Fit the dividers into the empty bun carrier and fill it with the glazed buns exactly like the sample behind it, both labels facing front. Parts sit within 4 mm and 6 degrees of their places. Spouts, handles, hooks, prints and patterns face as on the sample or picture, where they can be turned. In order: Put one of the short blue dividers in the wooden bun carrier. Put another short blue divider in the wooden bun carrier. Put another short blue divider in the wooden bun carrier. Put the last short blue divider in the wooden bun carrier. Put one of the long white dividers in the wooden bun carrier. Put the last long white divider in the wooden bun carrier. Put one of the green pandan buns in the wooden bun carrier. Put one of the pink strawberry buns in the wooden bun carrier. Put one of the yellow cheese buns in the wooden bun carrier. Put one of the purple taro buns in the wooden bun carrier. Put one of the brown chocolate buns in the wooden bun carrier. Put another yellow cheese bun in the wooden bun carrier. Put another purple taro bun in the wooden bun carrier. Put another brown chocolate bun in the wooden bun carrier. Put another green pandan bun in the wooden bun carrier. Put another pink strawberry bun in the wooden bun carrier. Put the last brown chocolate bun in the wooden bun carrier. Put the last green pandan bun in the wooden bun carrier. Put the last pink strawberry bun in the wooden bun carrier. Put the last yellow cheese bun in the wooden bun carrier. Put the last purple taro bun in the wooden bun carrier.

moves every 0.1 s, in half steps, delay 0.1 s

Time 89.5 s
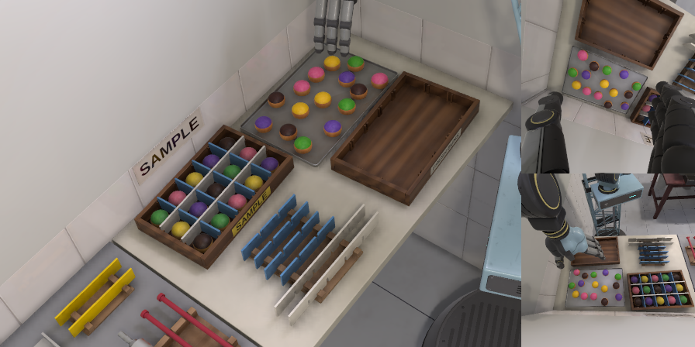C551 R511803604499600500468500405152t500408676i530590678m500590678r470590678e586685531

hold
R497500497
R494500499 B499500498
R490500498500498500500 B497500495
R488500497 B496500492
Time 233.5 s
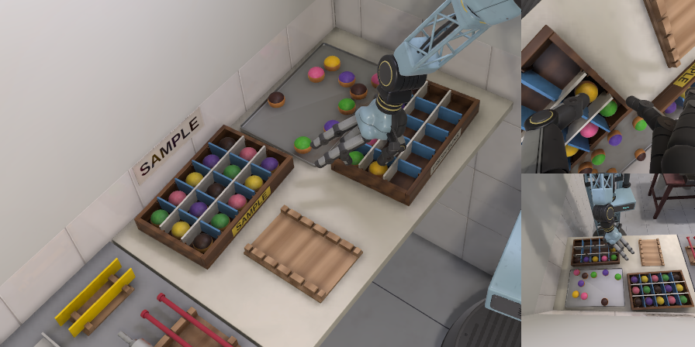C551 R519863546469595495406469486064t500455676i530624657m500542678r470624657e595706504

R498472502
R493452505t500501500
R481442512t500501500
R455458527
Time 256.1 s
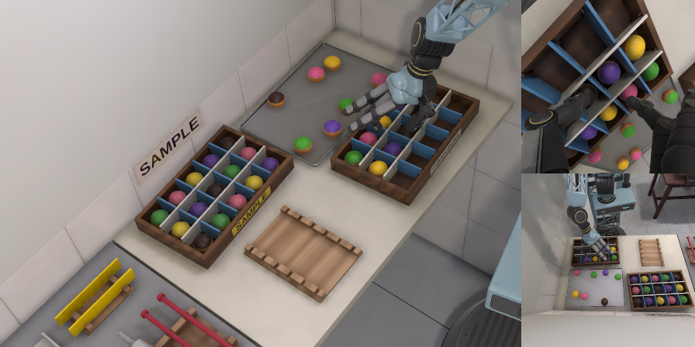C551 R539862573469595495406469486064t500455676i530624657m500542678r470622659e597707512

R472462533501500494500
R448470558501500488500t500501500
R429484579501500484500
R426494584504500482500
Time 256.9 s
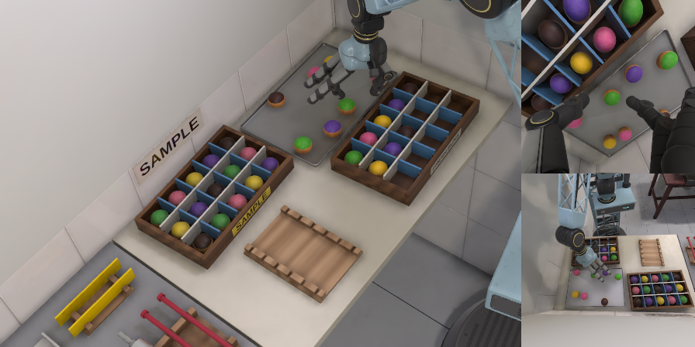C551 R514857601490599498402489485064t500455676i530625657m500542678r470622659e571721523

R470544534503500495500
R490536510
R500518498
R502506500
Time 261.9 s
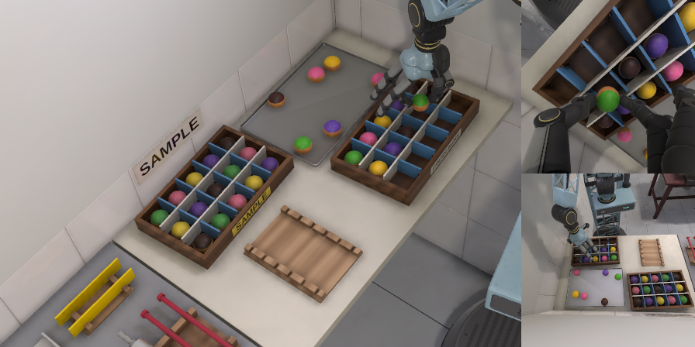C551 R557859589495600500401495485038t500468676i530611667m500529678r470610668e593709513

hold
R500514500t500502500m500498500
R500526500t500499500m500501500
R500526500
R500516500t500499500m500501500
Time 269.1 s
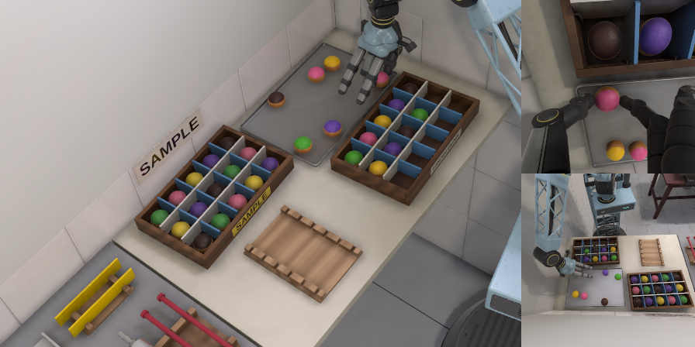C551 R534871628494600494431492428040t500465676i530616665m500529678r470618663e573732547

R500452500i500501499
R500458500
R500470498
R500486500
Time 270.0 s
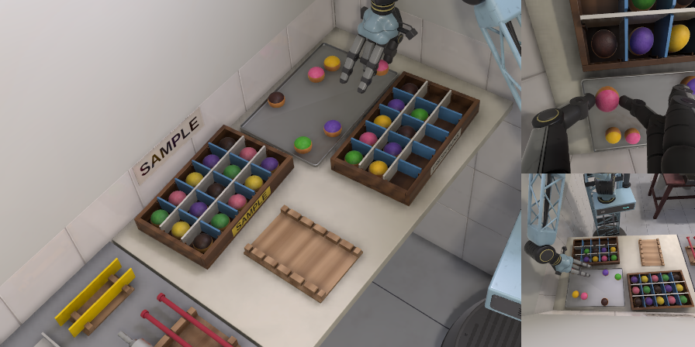C551 R535862627495600494431492428039t500466676i530612667m500528678r470611668e576728544

R505470497500508500500e502486480
R522462482500518500500
R540466468500528498500
R552474458500534498500
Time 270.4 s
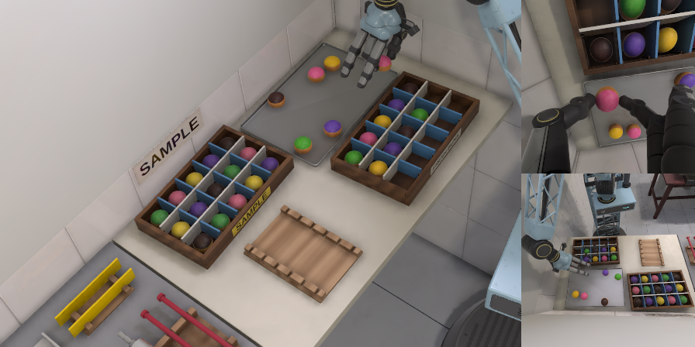C551 R539855624494600495422493438039t500466676i530612667m500528678r470611668e578723537

R557486453500536498500
R559496454500538498500
R559500454500538498500
R557502453500536498500
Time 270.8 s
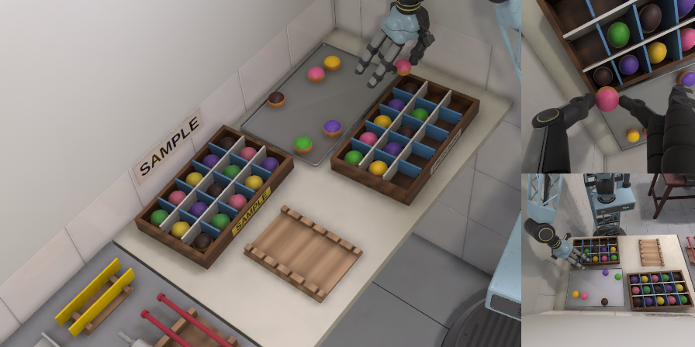C551 R551854614494600498408493462038t500466675i530612667m500528678r470611668e585716528

R559502454500534498500
R559508456498530498500
R555514457498524498500
R539520470
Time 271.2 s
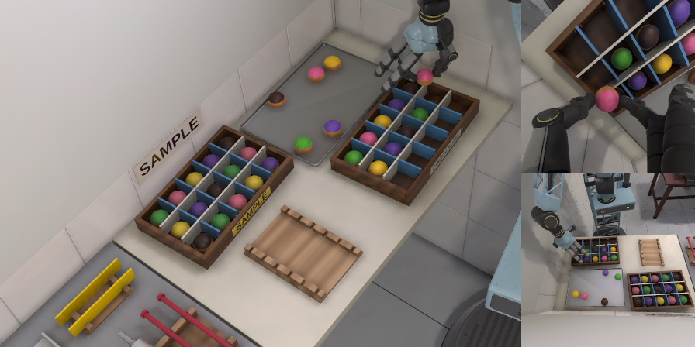C551 R564856605494600499402494483038t500466675i530612667m500528678r470611668e591711521

R522520482500504498500
R508514493
hold
hold
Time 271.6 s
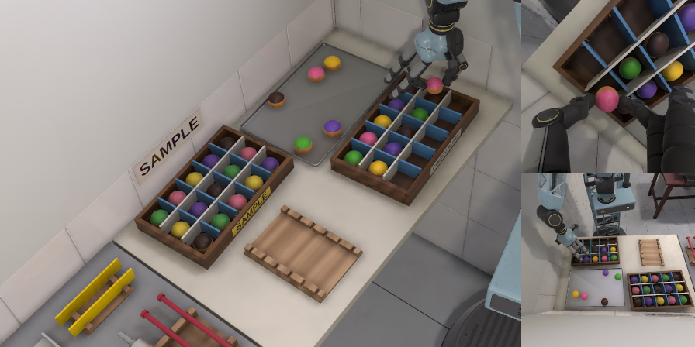C551 R567859603495600500401495485038t500466675i530612667m500528678r470611668e591711520

hold
hold
R500514500t500501500i500502498m500498500e489506506
R498526500t500499500i500501500m500500501e483510513
R498526500m500501500e487508513
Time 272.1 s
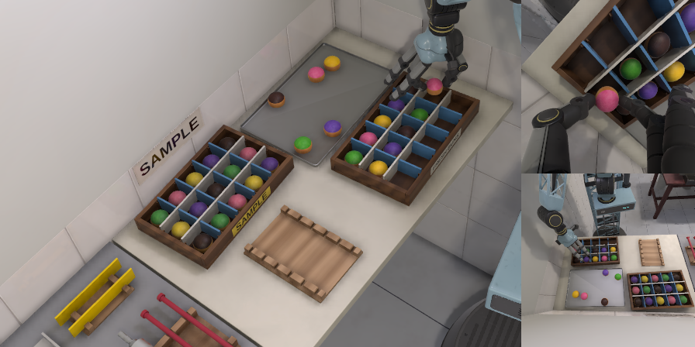C551 R567861603495600499401495485039t500466676i530610669m500528678r470611668e589712522

R500516498t500499500e494506509
Rt500499500i500501500m500501499e497502503
R500498500500498502500t500497500i500503498m500505500r500504497
R498486500498498508500t500496500i500503498
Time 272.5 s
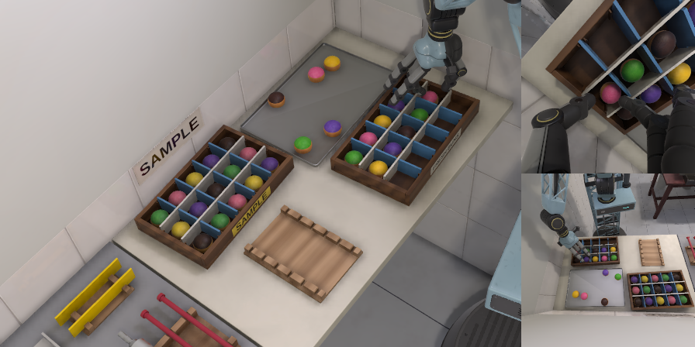C551 R566863602495600499401495485041t500465675i530613666m500530678r470611668e589713523

R494476501497500514500t500497500i500506495r500507494
R482480498497502522500t500499500i500507494m500502500r500508494
R472488496495500530500t500501500i500506495r500508494
R470494495495500530500i500509493m500501500r500506495
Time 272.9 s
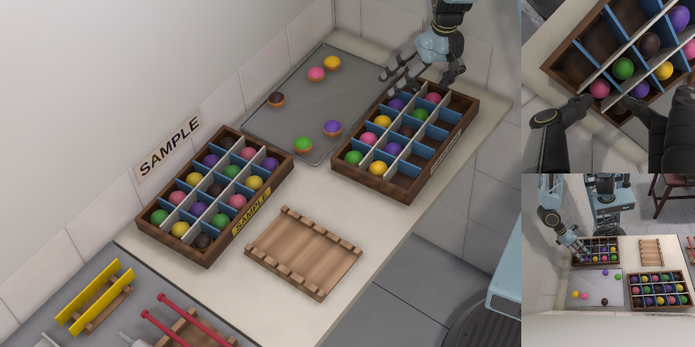C551 R563859602480598497403480485047t500463675i530616664m500533678r470621660e595711523

R476496497497500524500i500509492r500503497
R484498497499500514500i500505495
Ri500503497r500505496
Ri500501499r500505496
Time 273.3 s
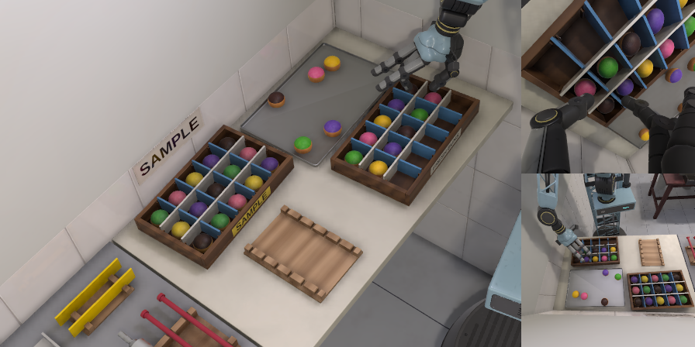C551 R559859601469595496406469485047t500464675i530624658m500534678r470621661e598711525

hold
Rr500501499
hold
hold
R485498503t500496500m500504500r500502498
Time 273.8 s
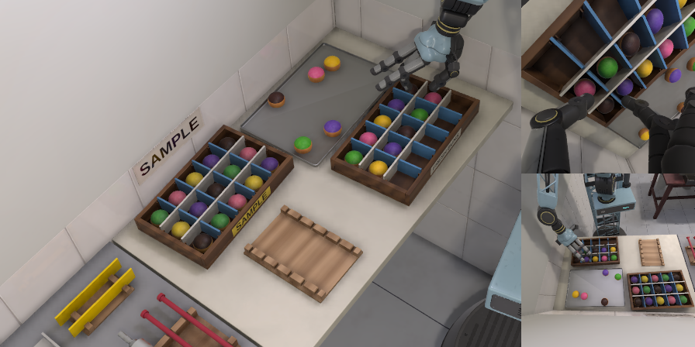C551 R559859601469595496406469485047t500464675i530625657m500534678r470623659e598711525

R468494505t500493500m500508500
R443490510500498498500t500492500m500508500
R423486514500494498500m500506500
R406486516501486496500
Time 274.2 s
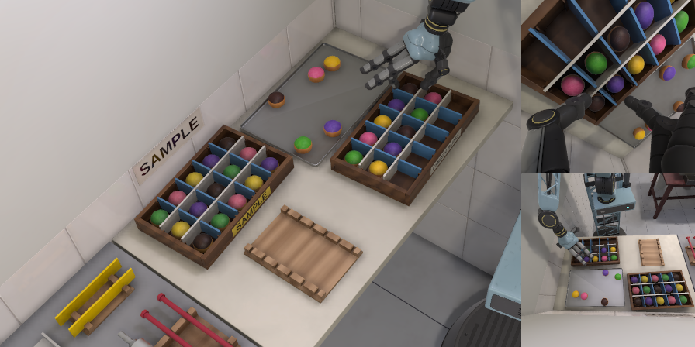C551 R548857603470595495406470483060t500457675i530625657m500541678r470623659e594712526

R400490517503478495500e444522512
R398494518506472493500
R396498518506472493500
R397498520506472493500
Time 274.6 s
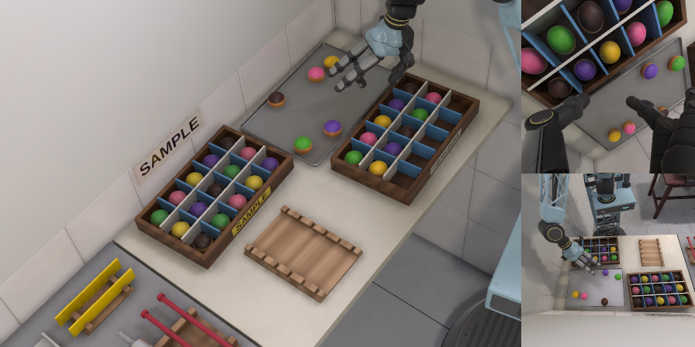C551 R526855607477597493409476465063t500456675i530625657m500542678r470623659e581718529

R398500518505472495500
R396500516507472495500
R398500518507472495500
R396500518507472495500e438542513
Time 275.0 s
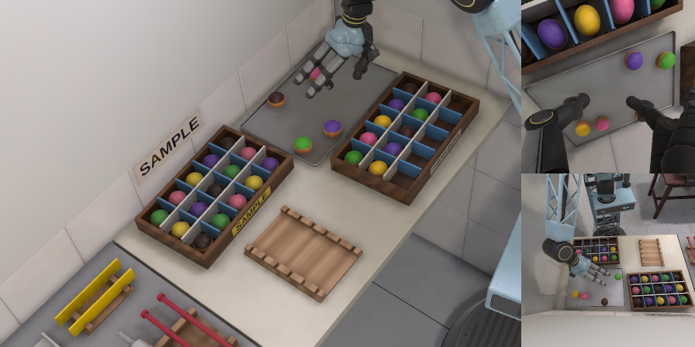C551 R504855611483598492418482446063t500456675i530625657m500542678r470623659e569726534

R398500518509472496500e438546511
R396500516509472496500e442548512
R398500516509474498500e443550516
R398504518509474498500
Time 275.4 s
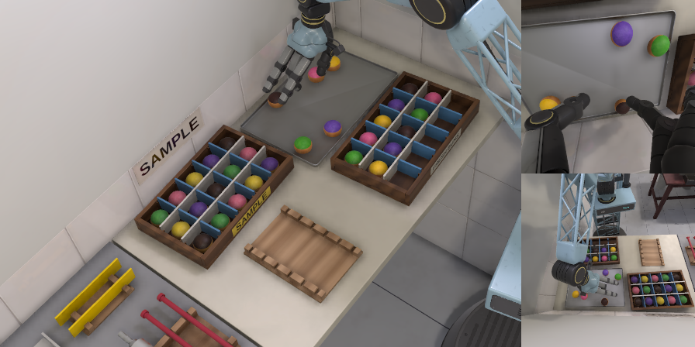C551 R482855614488599495430488429063t500456675i530625657m500542678r470623659e556737537

R400510517509474498500
R415526514506482499500
R438542511504492501500
R468542507
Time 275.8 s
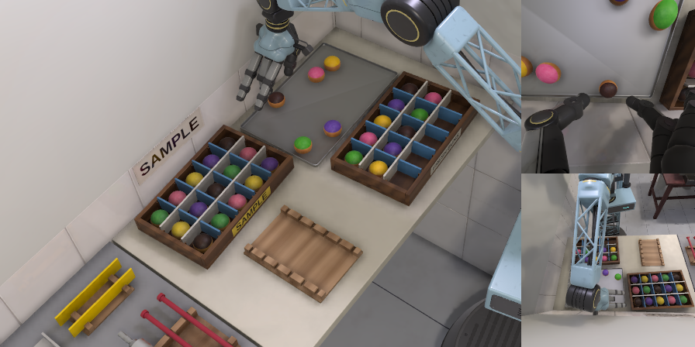C551 R464860617490599497440492420063t500456675i530625657m500542678r470623659e545749541

R489532502
R500516500
hold
hold
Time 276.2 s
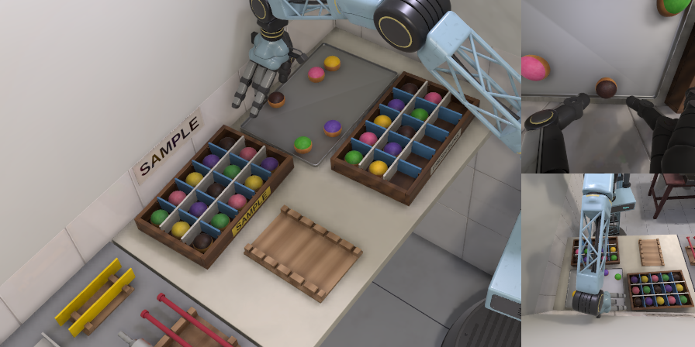C551 R462865618490599498440492420063t500456675i530625657m500542678r470623659e544752542

hold
hold
R502510498t500503500m500497500r500502498
R504520499t500505500m500495500
R504532501
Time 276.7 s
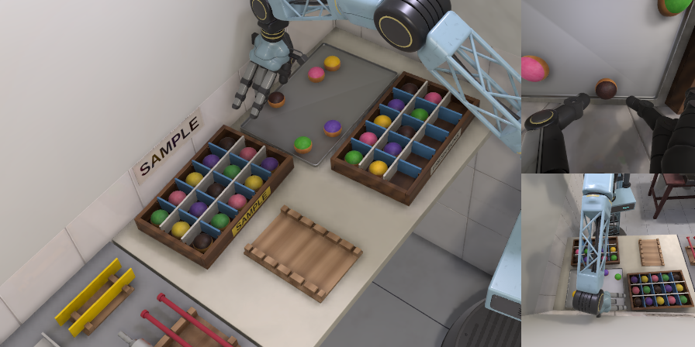C551 R463867617489599498440492420060t500457675i530625657m500540678r470622659e543752542

R504536501500498500500t500505500m500495500
R502532500t500504500m500495500
R502522500t500504500m500495500
R500510500t500504500m500495500
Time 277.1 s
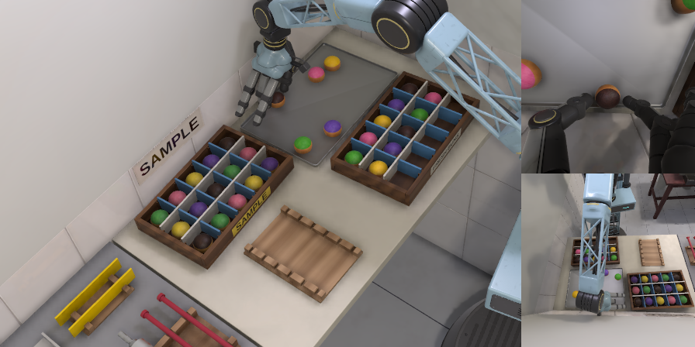C551 R463873618490599498441492420049t500462676i530625657m500535678r470622660e542754544

Rt500504500m500495500
Rt500504500m500495500
Rt500504500m500495500
Rt500501500m500498500
R502498500t500502500i500496504m500496499r500500499
R502488500i500493506r500498502e498496491
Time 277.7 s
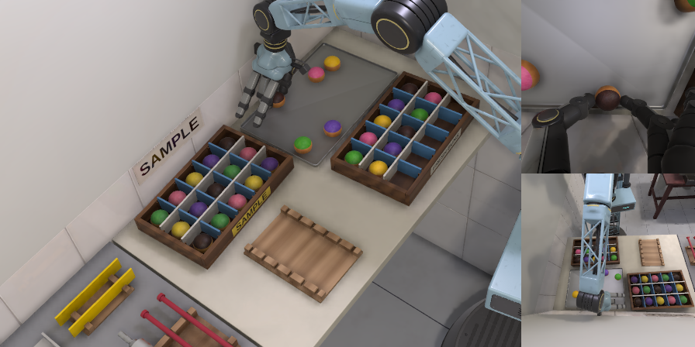C551 R463874618489599498441492420042t500466676i530625657m500531678r470622660e542754544

R500474500t500503499i500493506m500495498r500497502
R498460500i500495504m500495499r500499501
R500452500i500495504r500499500
R500458500i500495504r500501499
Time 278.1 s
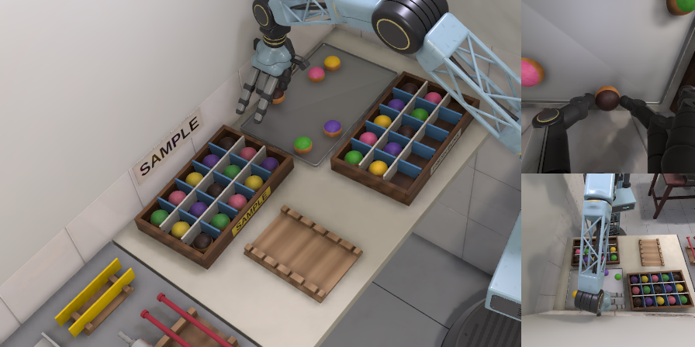C551 R463869618489599498441492420040t500466676i530618662m500529678r470616664e543753542

R500470500
R500486500r500496503
hold
hold
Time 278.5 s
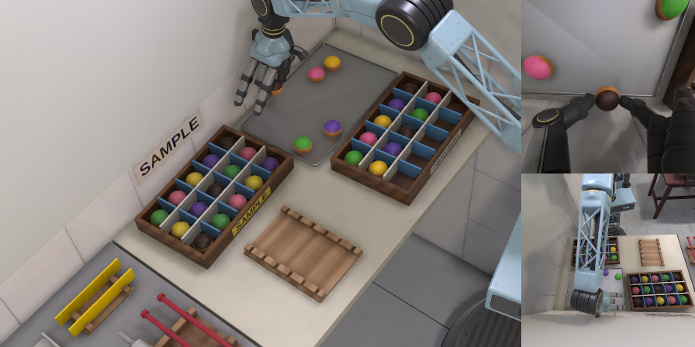C551 R463862618489599498441492420039t500466675i530613666m500529678r470615665e544750541

hold
hold
R500484498500502500500
R505468495
